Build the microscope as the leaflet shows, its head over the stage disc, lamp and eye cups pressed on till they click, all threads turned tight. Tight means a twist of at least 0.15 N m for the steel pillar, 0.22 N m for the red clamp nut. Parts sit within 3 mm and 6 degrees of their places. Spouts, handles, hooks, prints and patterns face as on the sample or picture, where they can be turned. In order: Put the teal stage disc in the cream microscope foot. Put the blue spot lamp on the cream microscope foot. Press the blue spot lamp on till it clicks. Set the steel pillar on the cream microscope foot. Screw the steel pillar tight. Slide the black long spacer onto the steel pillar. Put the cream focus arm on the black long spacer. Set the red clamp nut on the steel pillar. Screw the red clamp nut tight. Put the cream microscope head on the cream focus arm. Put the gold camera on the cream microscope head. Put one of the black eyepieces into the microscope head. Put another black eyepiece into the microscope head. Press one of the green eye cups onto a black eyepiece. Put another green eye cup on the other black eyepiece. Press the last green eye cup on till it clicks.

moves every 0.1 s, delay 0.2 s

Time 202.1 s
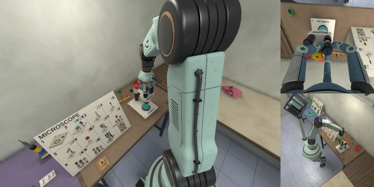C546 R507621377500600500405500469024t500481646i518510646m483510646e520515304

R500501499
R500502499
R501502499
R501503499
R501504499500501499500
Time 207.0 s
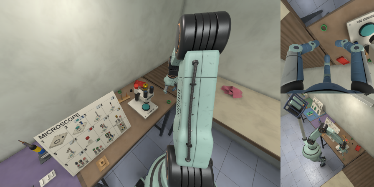C546 R554646398506599513403502523049t500467646i528516646m471516646e536529329

R513546507493505503500
R509539504496503502500
R504528502
R501518501
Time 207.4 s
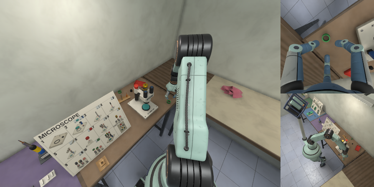C546 R561667401501600500405501531049t500467646i528516646m471516646e542545343

R500508500
R500503500
hold
hold
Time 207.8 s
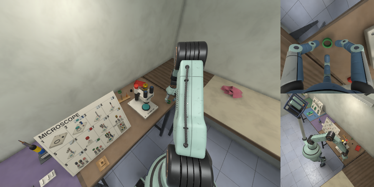C546 R561674402500600500405500531049t500467646i528516646m471516646e543548345

hold
R499507500t500501500i498499500m502499500
R499515500t500504499i494497498m506497498
R500518500499501501500t500501500i499500500m501500500
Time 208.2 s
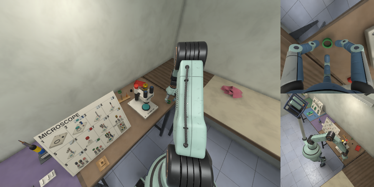C546 R561675402500600500405500531048t500468646i528516646m472516646e543548346

R500515500t500504499i495498499m505498499
R500508500t500503501i498499501m502499501
R500502500
Rt500503501i498498501m502498501
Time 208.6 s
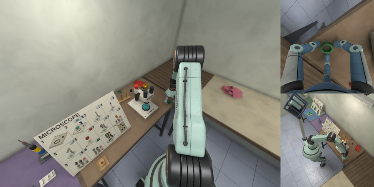C546 R561681402499600499405500532039t500472646i523514646m476514646e544553348

Rt500504500i497498500m503498500
Rt500505500i496498500m504498500
Rt500505500i496498500m504498500
Rt500505500i496498500m504498500
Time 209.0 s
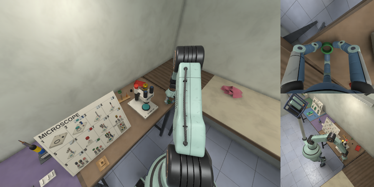C546 R561681402499600500405500532031t500477647i520512646m479512646e544553348

Rt500502499i498498499m503498499
R500499500t500505498i494496497m507496497
R500492500t500508496i489493494m511493494
R499482500501499499500
R495468498503498498500m510494495
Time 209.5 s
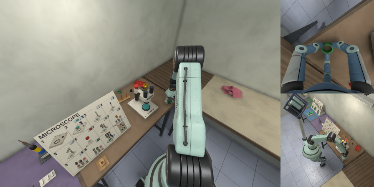C546 R561680401499600499405500532028t500478647i519511646m480511646e544552347

R490458496505497497500i490495496
R484452493508496495500
R478452491511494494500
R475452490512493495500
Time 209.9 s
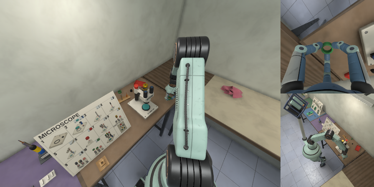C546 R556660400505599510404503527028t500478646i519511646m480511646e538538338

R475453490512493496500
R474453490512492496500
R472456489511492497500
R468459488508491498500
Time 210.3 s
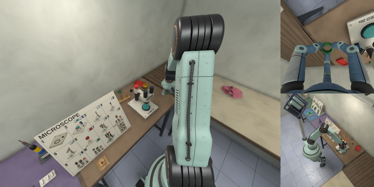C546 R547643397510596527402505518028t500478646i519511646m480511646e530522319

R465464488503490499500
R466470489495491500500
R470475491489492501500
R474477494485493502500
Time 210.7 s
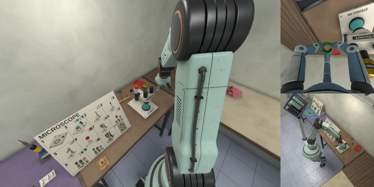C546 R532627392508594533400506505028t500478646i519511646m480511646e525514303

R477478494483494503500
R480480495483495503500
R484483497485495503500i491494496m510495496
R489494498489496502500
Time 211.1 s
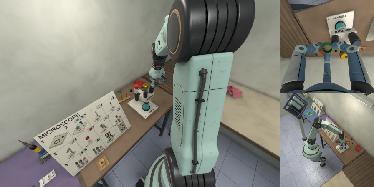C546 R521616388502600508400503493028t500478646i519511646m480511646e523515304

R493505498493498501500
R496512499
R499513500499500501500
R501508500
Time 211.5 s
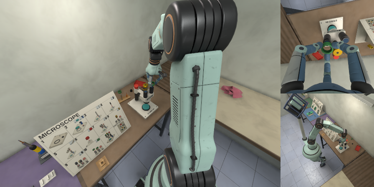C546 R518618387500600500400500491028t500478646i519511646m481511646e523517309

R501503500
hold
hold
hold
R500502501499500500500
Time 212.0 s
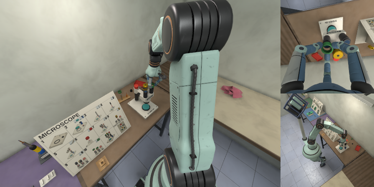C546 R519619387500600500400500491028t500478646i519511646m481511646e523518310

R500503501
R500504501498500499500
R500504501
R500504501
R501504500499500500500
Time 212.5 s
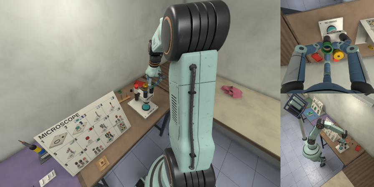C546 R519621387501600497400500491028t500478646i519511646m481511646e522519312

R500504500
R500504500
R500504500
R500503500
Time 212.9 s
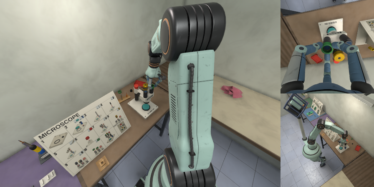C546 R519623388501600496400500491028t500478646i519511646m481511646e522519313

R500502500
hold
R500500500
hold
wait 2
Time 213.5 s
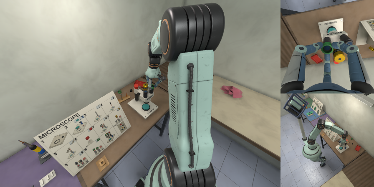C546 R519623388501600496400500491028t500478646i519511646m481511646e522519314

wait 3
R500502500t500520490i475486485m524486485
R500504500t500534477i460477464m540477465
R500505500t500542467i454473448m546473449
R500507500
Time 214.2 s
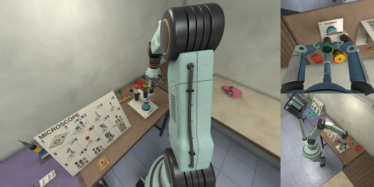C546 R519624388501600497400500491025t500480645i518510645m482511645e522520314

R500508500m545473451
R500509500t500540469i454473450
R499510500
R499512500
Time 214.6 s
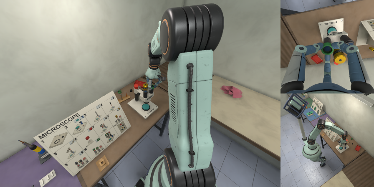C546 R519624388501600497400500491025t500480644i518511645m482511644e522520315

R499514500
R499516500
R499516500
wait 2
R499515500
R499510500
R499507501
R499505501
R499504500
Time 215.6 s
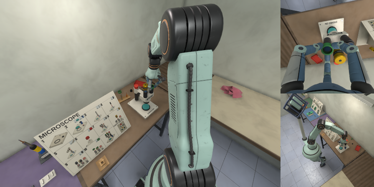C546 R519624388501600497400500491025t500480644i518510644m482511644e522520314

R499503501
hold
R500503500
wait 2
R500500500
hold
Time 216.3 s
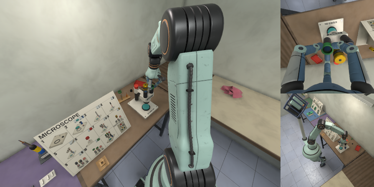C546 R519624388501600496400500491025t500480644i518510644m482511644e522520314

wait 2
R500502501t500534477i460477463m540476464
R500503501t500514493i481489490m519489490
Rt500499500i500500501m500500501
Rt500497500i502501500m498501500
Rt500496500i503502500m497502500
R500502500t500493501i506504500m494503500
R500492500t500492502i508505501m492504502
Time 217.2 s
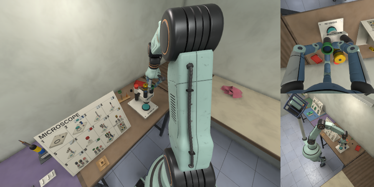C546 R519624388501600496400500491031t500477644i521512645m480512645e522520314

R499482500501500500500t500497502i504502501m496502502
R495475502505498500500t500499501
R491472505510495500500
R487475506514493500500
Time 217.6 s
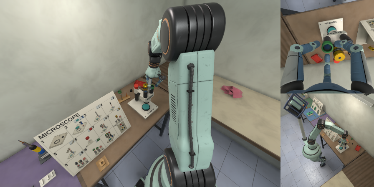C546 R518620388501600498400500490045t500470646i527515646m474515646e522518310

R485480507516492500500
R484484509516492500500
R483486509516492501500
R483489509517491501500
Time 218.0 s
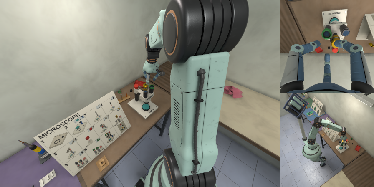C546 R513610392500598519402504480044t500470646i526515646m474515647e522513300

R483492510517491501500
R482495510517492501500
R481498511517492501500
R476500514515490500500
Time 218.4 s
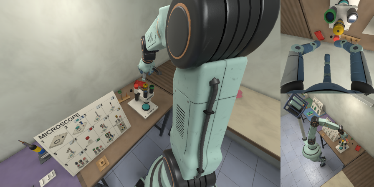C546 R505605397495591542405509469044t500470646i526515646m474515647e522511293

R471500518513488499500
R466501522509487497500
R463503524504486496500
R463511524500485494500
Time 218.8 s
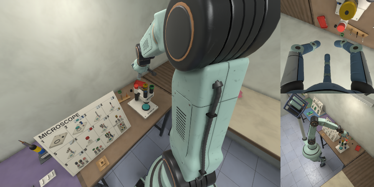C546 R494605404488580558411518457044t500470646i526515646m474515647e520512296

R465521523498485493500
R468531521496486492500
R471539519493487492500
R473544517492487493500
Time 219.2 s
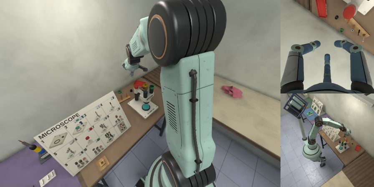C546 R477613415483583553427526437044t500470646i526515646m474515647e513520310

R476547516492488493500
R477548515492488493500
R478548515492487493500
R478548515491487494500
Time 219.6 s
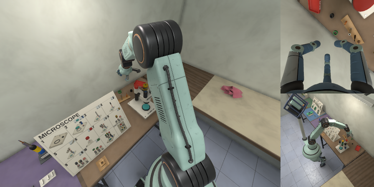C546 R467630421484590540441524423044t500470646i526515646m474515647e504534327

R478548515490487495500
R478549515490486495500
R480547514491486496500
R485543511493489497500
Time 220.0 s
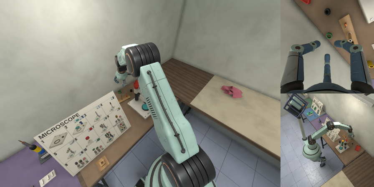C546 R457654428487597521462515409044t500470646i526515646m474515647e496557343

R490537507496493498500
R495526504499497500500
R498517501
R500508500
